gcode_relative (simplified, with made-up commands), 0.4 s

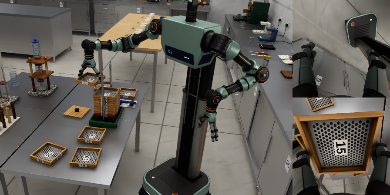R 440 -504 311, 0 0 -100, 48 -88 0, 126, tips 0 -84 140, 12 80 142, -12 81 142. L 123 280 163, 0 0 -100, -27 -96 0, 126, tips 0 75 145, 12 -74 147, -12 -74 147. Base. Camera 1341 1066 1085, -60 -66 -45, -75 66 4

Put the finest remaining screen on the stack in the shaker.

T1 G91 G1 X-32.8 Y18.6 Z-19.6 A-0.3 B-0.4 C10.5 S126.1
T2 G91 G1 X0.0 Y0.1 Z0.0 A0.0 B-0.1 C0.0 S126.1
M100 (base) -0.6 0.2 0.0
